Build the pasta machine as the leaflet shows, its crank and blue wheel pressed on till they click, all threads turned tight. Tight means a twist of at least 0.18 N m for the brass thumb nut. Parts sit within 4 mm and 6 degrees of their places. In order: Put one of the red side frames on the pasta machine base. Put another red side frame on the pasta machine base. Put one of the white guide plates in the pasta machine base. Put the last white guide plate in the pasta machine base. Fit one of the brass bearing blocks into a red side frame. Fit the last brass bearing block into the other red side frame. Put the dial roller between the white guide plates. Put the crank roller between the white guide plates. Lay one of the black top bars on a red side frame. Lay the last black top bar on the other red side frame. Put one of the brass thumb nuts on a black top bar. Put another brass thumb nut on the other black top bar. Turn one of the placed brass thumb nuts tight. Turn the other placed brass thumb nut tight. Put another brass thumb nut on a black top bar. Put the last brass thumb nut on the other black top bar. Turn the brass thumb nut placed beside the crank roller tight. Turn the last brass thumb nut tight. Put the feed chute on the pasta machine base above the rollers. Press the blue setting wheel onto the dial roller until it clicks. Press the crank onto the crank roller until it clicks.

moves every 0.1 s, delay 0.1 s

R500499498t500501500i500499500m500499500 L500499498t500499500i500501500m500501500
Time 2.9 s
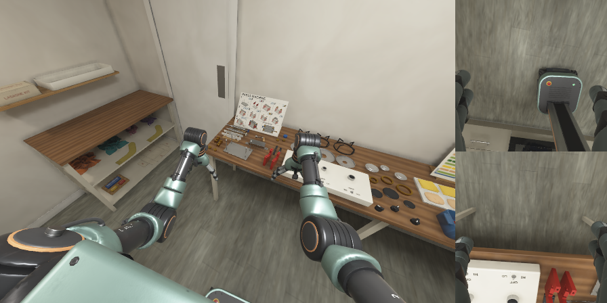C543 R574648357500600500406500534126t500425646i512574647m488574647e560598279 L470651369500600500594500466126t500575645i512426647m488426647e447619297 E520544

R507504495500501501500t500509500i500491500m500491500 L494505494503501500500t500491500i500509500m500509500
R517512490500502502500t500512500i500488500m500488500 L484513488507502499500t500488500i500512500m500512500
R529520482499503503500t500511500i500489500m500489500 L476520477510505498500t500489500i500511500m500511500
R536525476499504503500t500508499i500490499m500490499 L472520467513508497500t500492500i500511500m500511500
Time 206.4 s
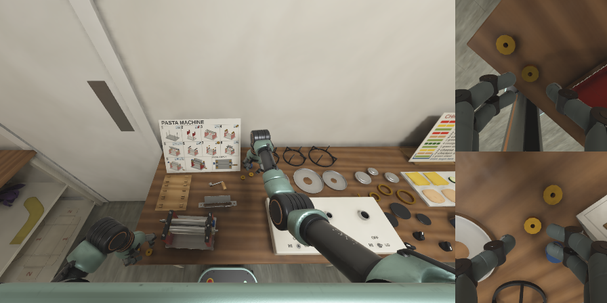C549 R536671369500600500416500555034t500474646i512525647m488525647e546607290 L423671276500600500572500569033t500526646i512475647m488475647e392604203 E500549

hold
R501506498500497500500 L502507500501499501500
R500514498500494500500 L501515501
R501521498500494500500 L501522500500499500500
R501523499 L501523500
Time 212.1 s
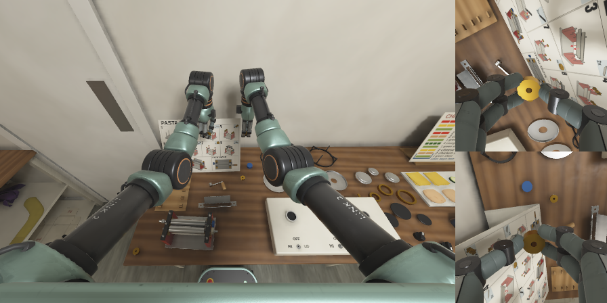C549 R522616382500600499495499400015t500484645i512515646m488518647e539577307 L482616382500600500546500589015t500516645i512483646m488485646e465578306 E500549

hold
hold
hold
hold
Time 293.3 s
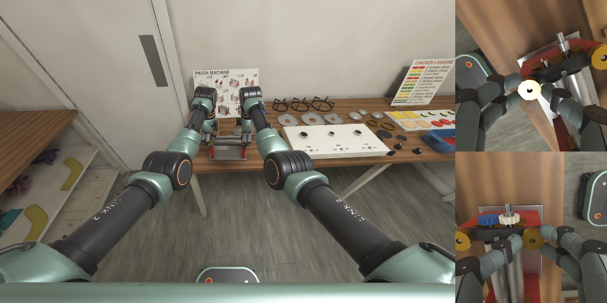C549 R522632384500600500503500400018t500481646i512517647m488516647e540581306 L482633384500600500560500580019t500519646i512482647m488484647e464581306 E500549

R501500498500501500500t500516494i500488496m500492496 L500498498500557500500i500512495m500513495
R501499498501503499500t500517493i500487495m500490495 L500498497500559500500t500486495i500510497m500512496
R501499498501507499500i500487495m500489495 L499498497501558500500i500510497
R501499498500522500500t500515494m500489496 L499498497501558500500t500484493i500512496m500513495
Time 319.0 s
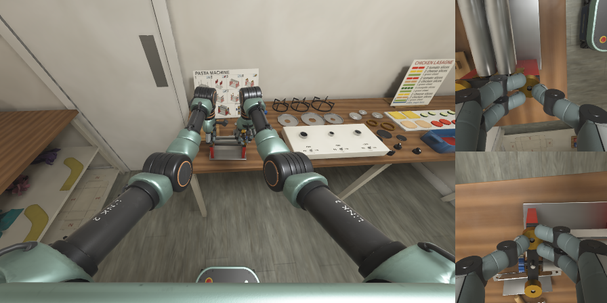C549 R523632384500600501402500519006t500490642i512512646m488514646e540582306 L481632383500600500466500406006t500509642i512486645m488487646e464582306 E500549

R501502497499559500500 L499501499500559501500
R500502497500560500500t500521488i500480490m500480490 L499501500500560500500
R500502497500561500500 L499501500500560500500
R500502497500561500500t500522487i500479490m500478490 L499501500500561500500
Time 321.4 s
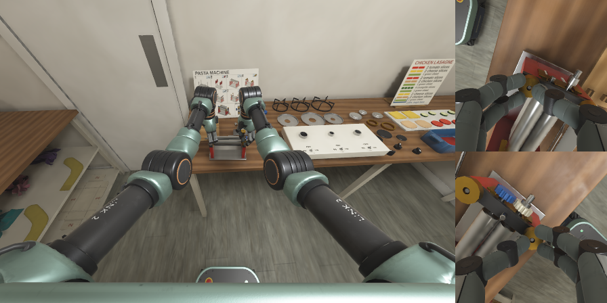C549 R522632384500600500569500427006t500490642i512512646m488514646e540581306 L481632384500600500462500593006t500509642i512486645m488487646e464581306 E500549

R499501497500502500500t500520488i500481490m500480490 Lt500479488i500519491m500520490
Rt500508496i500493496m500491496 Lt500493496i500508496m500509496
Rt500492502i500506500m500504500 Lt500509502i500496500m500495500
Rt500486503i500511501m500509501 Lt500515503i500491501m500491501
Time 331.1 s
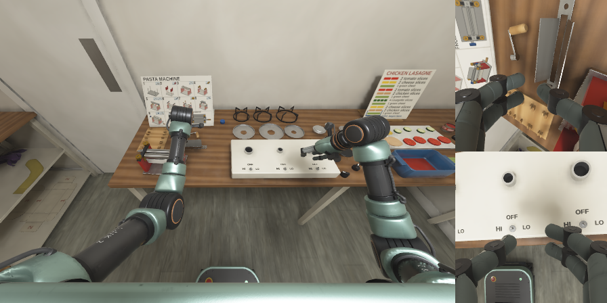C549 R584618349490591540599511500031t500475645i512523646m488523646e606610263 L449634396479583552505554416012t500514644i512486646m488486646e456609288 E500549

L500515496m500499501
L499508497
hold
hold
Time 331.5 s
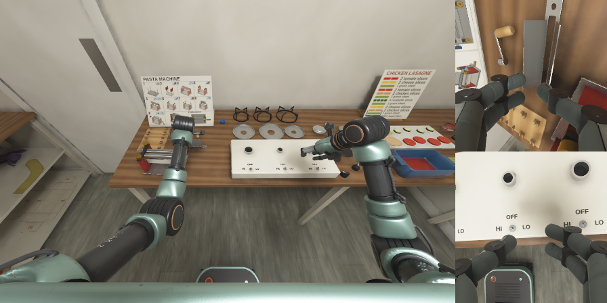C549 R584618349490591540599511500031t500475645i512523646m488523646e606610263 L449640395479583552505554416013t500516645i512486647m488486646e456610287 E500549

hold
L501504495500501499500
L502511492
L502520490
L502524493
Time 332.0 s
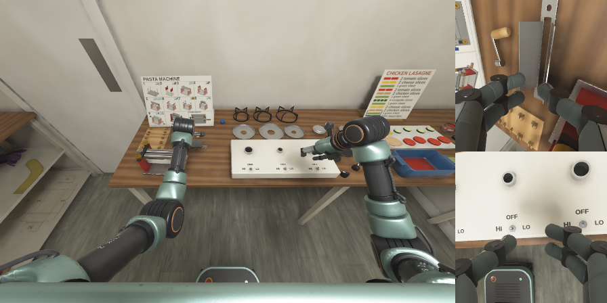C549 R584618349490591540599511500031t500475645i512523646m488523646e606610263 L449644393480583553504554416013t500516645i512485647m488485646e456612284 E500549

L499526500
L496523508
L495517510
L497510506
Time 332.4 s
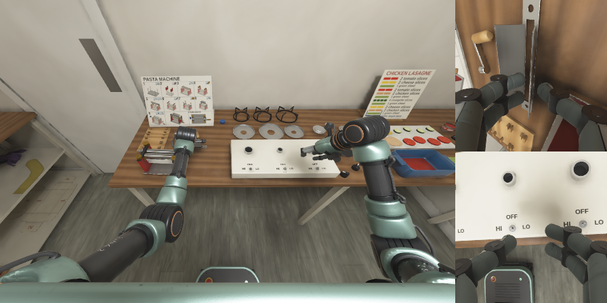C549 R584618349490591540599511500031t500475645i512523646m488523646e606610263 L449654395480583552504554416013t500516645i512485647m488485646e454612285 E500549

L498504502
L499500500
hold
hold
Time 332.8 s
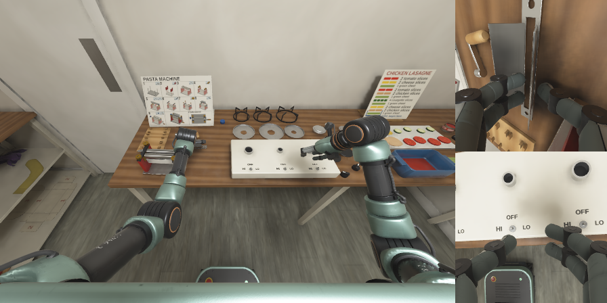C549 R584618349490591540599511500031t500475645i512523646m488523646e606610263 L449656396480583553504554416013t500516645i512485647m488485646e454612285 E500549

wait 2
Lt500496500i500505500m500505500
hold
Lt500496500i500506500m500505500
Lt500496500i500506500m500505500
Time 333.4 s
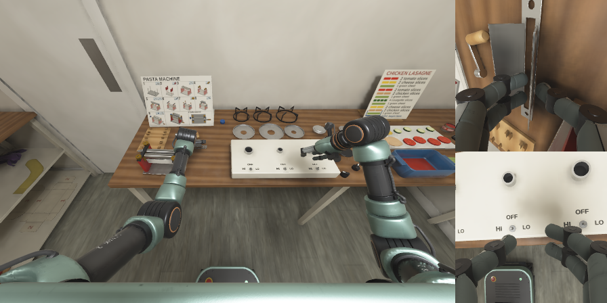C549 R584618349490591540599511500031t500475645i512523646m488523646e606610263 L449656396480583553504554416006t500512645i512490647m488490647e454612285 E500549

Lt500496500i500506500m500505500
Lt500496501m500505500
Li500501500
Lt500490495i500509495m500508496
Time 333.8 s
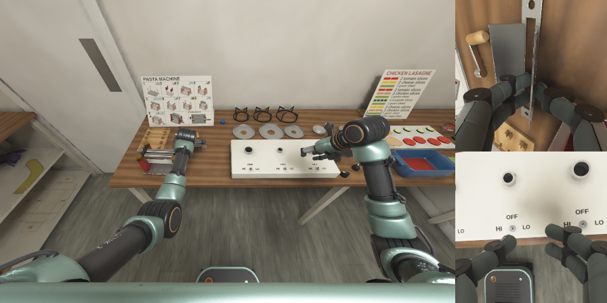C549 R584618349490591541599511500031t500475645i512523646m488523646e606610263 L449656396480583553504554416000t500509646i512493648m488493647e454612285 E500549

Lt500479487i500518490m500517491
Lt500472480i500525486m500523486
Li500523487
L499492499t500473482i500524487m500523487
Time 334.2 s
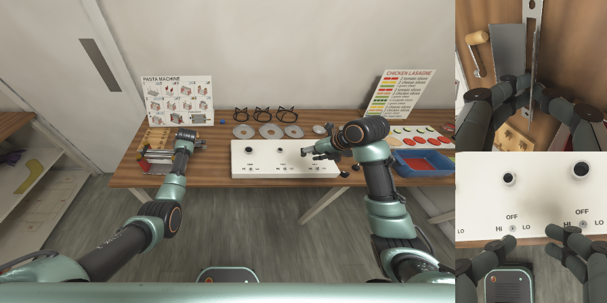C549 R584618349490591540599511500031t500475645i512523646m488523646e606610263 L449656396480583552504554416000t500507644i512495646m488494646e454612285 E500549

L499480499
L502465497
L506451494501501500500
L504444487
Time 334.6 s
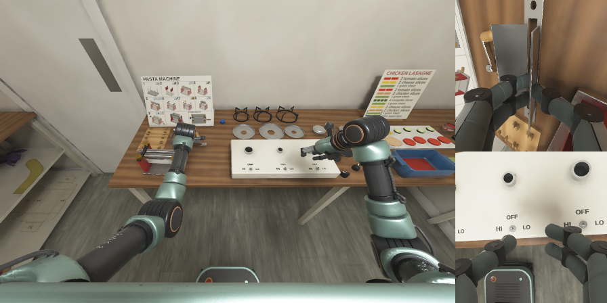C549 R584618349490591540599511500031t500475645i512523646m488523646e606610263 L450641394481582553504555416000t500507644i512495646m488495646e456611285 E500549

L495442478500501499500
L482446470500501498500
L468457466500502498500
L461471465500504499500
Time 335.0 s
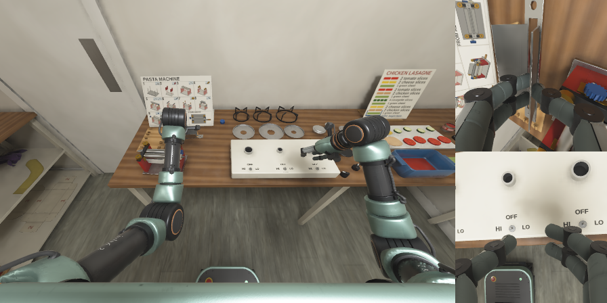C549 R584618349490591540599511500031t500475645i512523646m488523646e606610263 L444622384484583554503555417000t500507644i512495646m488495646e453613283 E500549

L460484467500506501500
L468497474500505502500
L479507483500503501500
L490510491499502501500
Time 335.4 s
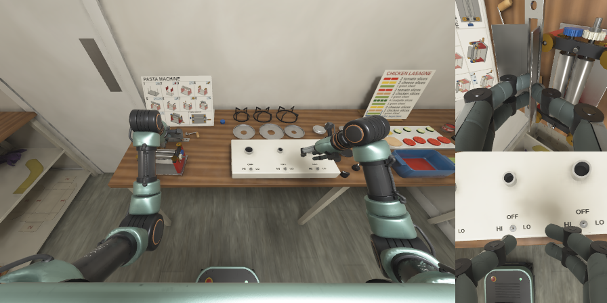C549 R584618350490591541599511500031t500475645i512523646m488523646e606610263 L431621373486582555496555417000t500507644i512495646m488495646e439619277 E500549

hold
hold
hold
L499499498
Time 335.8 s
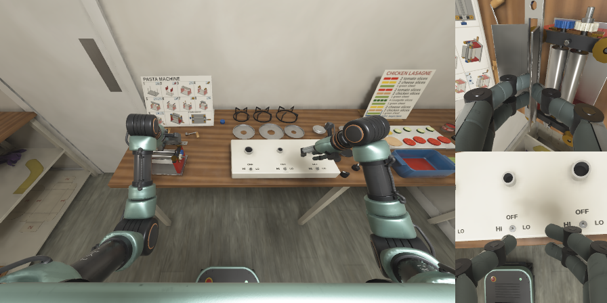C549 R584618349490591540599511500031t500475645i512523646m488523646e606610263 L431621373486583554495554416000t500507644i512495646m488495646e438619276 E500549

L495500495502500500500
L489501489504500500500
L483502484505501500500
L479505479506501500500
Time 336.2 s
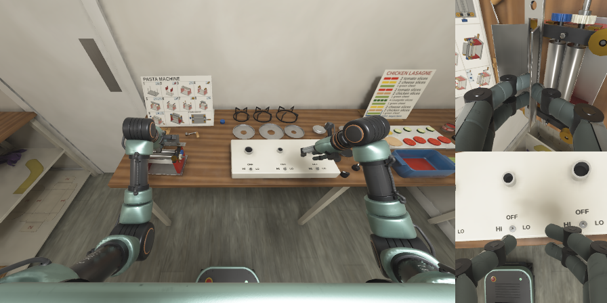C549 R584618349490591540599511500031t500475645i512523646m488523646e606610263 L427622369486580558495558419000t500507644i512495646m488495646e432621271 E500549

L481507481506501500500
L488508487
L495505494502500500500
hold
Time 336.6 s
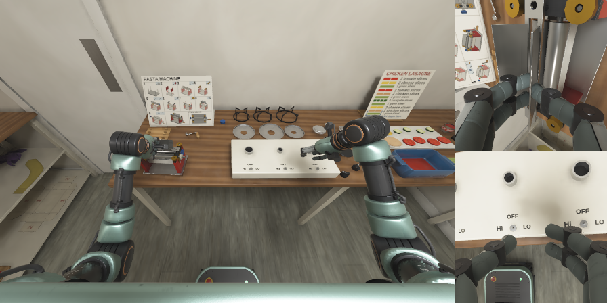C549 R584618350490591541599511500031t500475645i512523646m488523646e607610263 L422625365487577563494562422000t500507644i512495646m488495646e423624262 E500549

hold
hold
hold
L500499499
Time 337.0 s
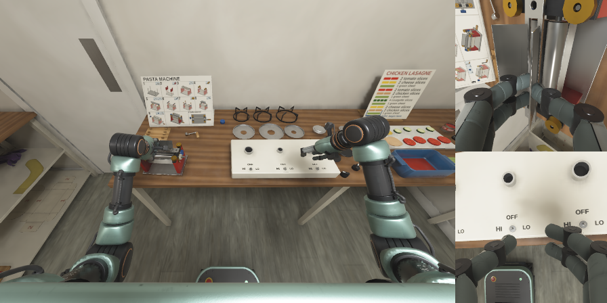C549 R584618350490591540599511500031t500475645i512523646m488523646e606610263 L422625364487577563494563422000t500507644i512495646m488495646e423624261 E500549

L500500499500501501500
L500501499
L499502499500500500500
L499502499
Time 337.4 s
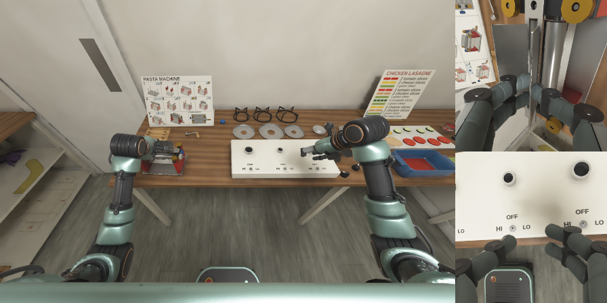C549 R584618350490591540599511500031t500475645i512523646m488523646e606610263 L422626365487577563494562422000t500507644i512495646m488495646e423624261 E500549

L499502498
L500501498
hold
hold
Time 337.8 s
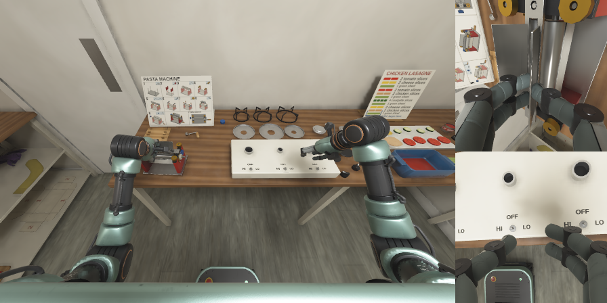C549 R584618350490591540599511500031t500475645i512523646m488523646e606610263 L422627364487577563494562422000t500507644i512495646m488495646e423624260 E500549

L500499499
L500500499
L500503499
L500507498
hold
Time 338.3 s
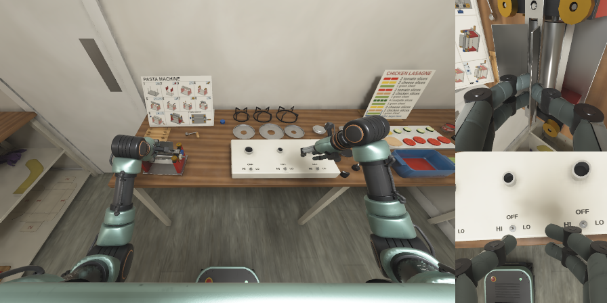C549 R584618350490591540599511500031t500475645i512523646m488523646e606610263 L422628365487577563494562422000t500507644i512495646m488495646e424624260 E500549

L499501499
hold
hold
L500500499t500480488i500519490m500518491
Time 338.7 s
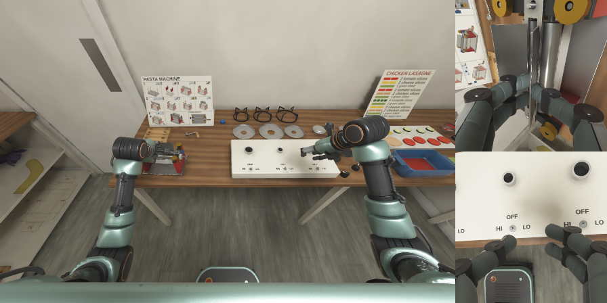C549 R584618350490591540599511500031t500475645i512523646m488523646e606610263 L422629365487577563494562422000t500507644i512495646m488494646e423624259 E500549

Lt500493496i500507497m500506497
Lt500501500i500499500m500499500
Lt500502500i500498500m500498500
Lt500503500i500497500m500497500
Lt500504500i500496500m500496500
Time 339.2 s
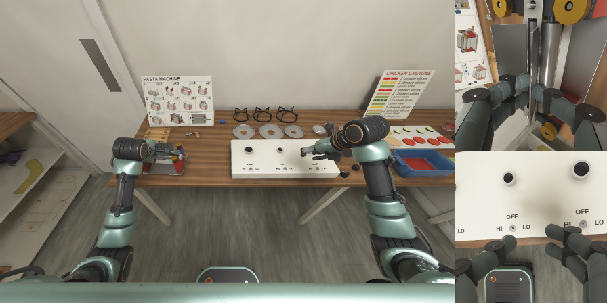C549 R584618350490591541599511500031t500475645i512523646m488523646e606610263 L422629365487577563494562422000t500510644i512492647m488492647e423624259 E500549

Lt500506501i500493500m500494500
Lt500503501i500495500
Lt500502501m500497500
hold
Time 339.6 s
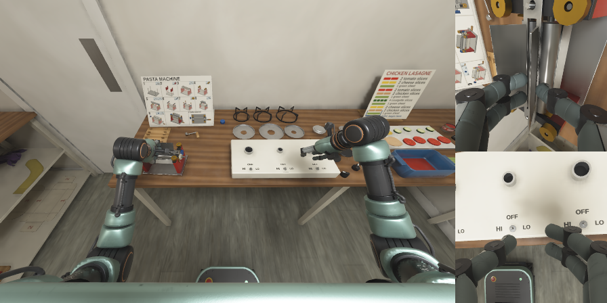C549 R584618350490591540599511500031t500475645i512523646m488523646e606610263 L422630364487577563494562422011t500515645i512486647m488486647e423624259 E500549

hold
hold
L501489491t500508500i500492500m500492500
L505479486499500499500t500517500i500484500m500483500
L515472492497499495500i500485500
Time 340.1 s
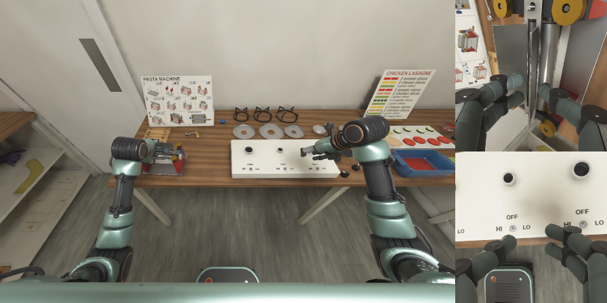C549 R584618350490591540599511500031t500475645i512523646m488523646e606610263 L423626362487577562494562422025t500522646i512480647m488480647e423624259 E500549

L527471505493499490500
L540481521489499487500
L549495532486501487500
L555503533483503489500
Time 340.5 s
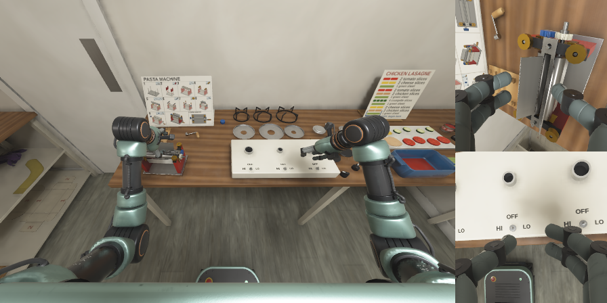C549 R584618350490591540599511500031t500475645i512523646m488523646e606611263 L438619369500586550504550414045t500532646i512470647m488470647e437618277 E500549

L558505529482504491500i500499500
L555507520481505496500
L552510514480506500500
L542513507480505503500
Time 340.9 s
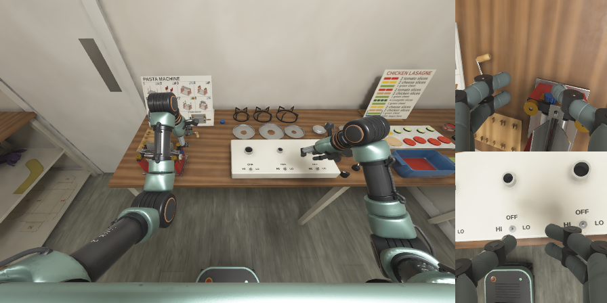C549 R584618349490591541599511500031t500475645i512523646m488523646e606610263 L462622378509597523500523403045t500532646i512470647m488469647e454603294 E500549

L529516500482504506500
L515515496486503506500
L505510495490502505500
L500505496494501503500
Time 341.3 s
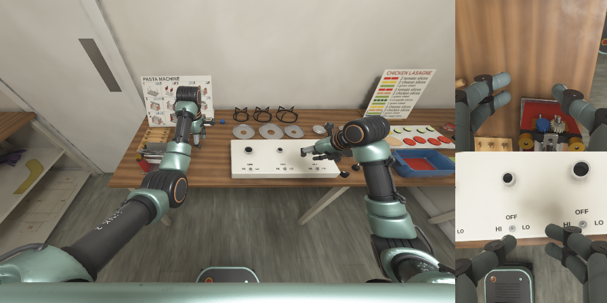C549 R584618349490591540599511500031t500475645i512523646m488523646e606610263 L470629377500600500495500400045t500532646i512469647m488469647e459593300 E500549

hold
hold
hold
B504499500
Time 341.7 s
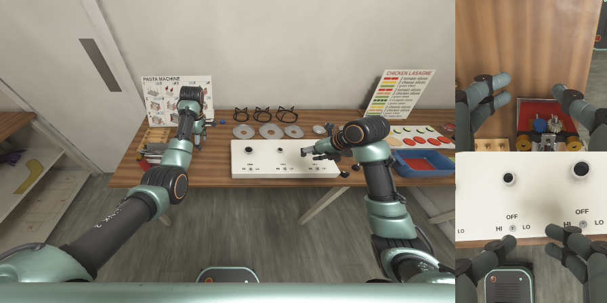C549 R584618349490591540599511500031t500475645i512523646m488523646e606610263 L470629377500600499494499400045t500532646i512469647m488469647e460592301 E500549

B511497500
B521494500
L499501501 B531491501
B539488501
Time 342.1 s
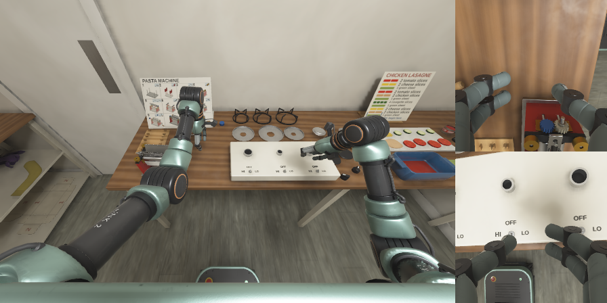C548 R584617350490591541599511500031t500475645i512523646m488523646e606611265 L470629378500600500494500400045t500532646i512469647m488469647e460592303 E500549

B547486501
B553484500
L500499499 B557483501
B559482501
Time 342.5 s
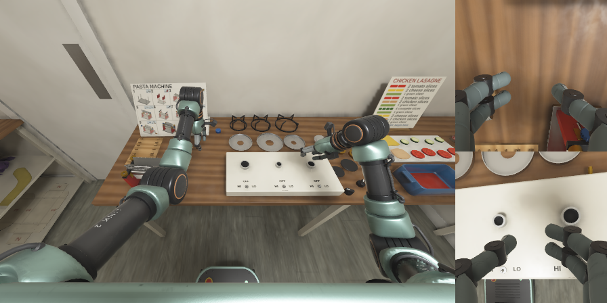C549 R584618350490591540599511499031t500475645i512523646m488523646e605610260 L470629377500600499494499400045t500532646i512469647m488469647e459592298 E500549

B562482501
B563481501
B561482501
B558483501
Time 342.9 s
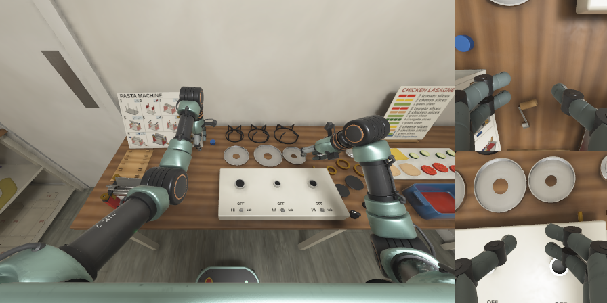C549 R584618349490591540599511500031t500475645i512523646m488523646e606610262 L470629377500600499494499400045t500532646i512469647m488469647e459592301 E500549

B554484501
B548486501
B540488500
B532491500
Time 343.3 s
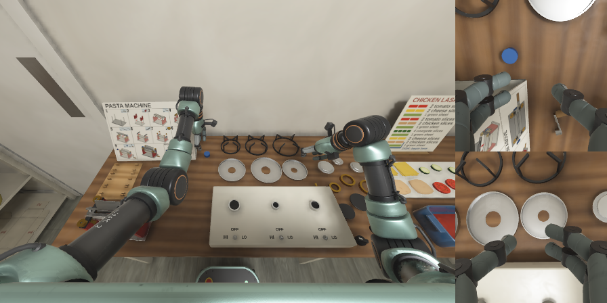C549 R584618349490591540599511500031t500475645i512523646m488523646e605610260 L470629376500600499494499400045t500532646i512469647m488469647e459592298 E500549

B524493500
B514496501
hold
hold
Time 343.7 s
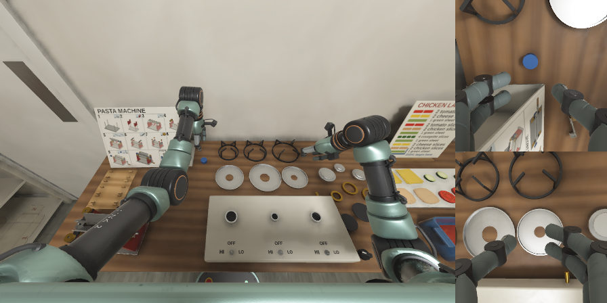C549 R584618348490591540599511500031t500475645i512523646m488523646e606610261 L470629376500600499494499400045t500532646i512469647m488469647e459593299 E500549

hold
hold
hold
L500515503
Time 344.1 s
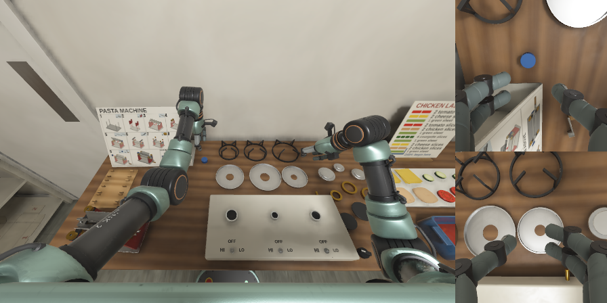C549 R584618350490591541599511500031t500475645i512523646m488523646e606610263 L470629377500600499494500400045t500532646i512469647m488469647e460592302 E500549

L500529503
L500540501500501500500
R499498497 L500541501
L499537499
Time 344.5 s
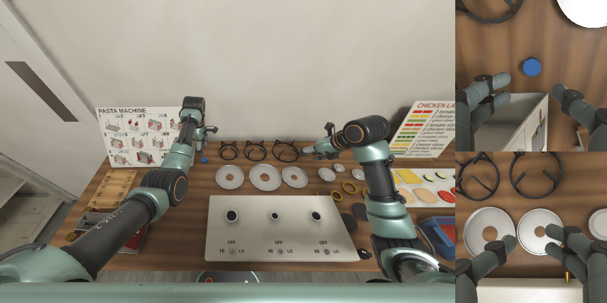C549 R584618349490591540599511500031t500475645i512523646m488523646e606610263 L471644378500600499494499400045t500532646i512469647m488469647e459594300 E500549

L499528499
L499513499
L499504499
hold
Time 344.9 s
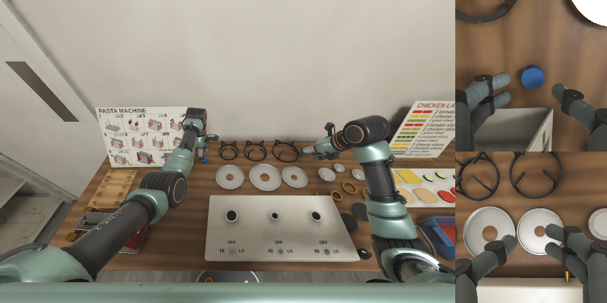C549 R584618349490591540599511500031t500475645i512523646m488523646e606610262 L470652378500600499494499400045t500532646i512469647m488469647e458595300 E500549

hold
L499498498
hold
L499502497501502500500
L499507496501504500500
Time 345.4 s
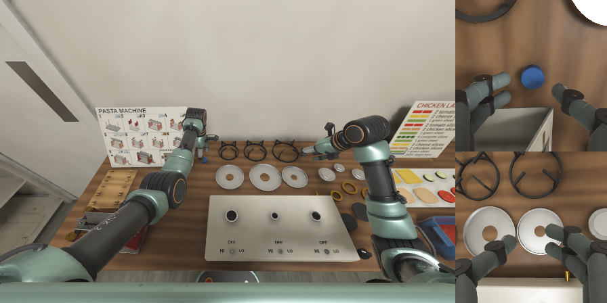C549 R584618349490591540599511500031t500475645i512523646m488523646e606610263 L470652378500600500493500400045t500532646i512469647m488469647e458596299 E500549

L498513495501505500500
L498518496
L498517497
L499512499
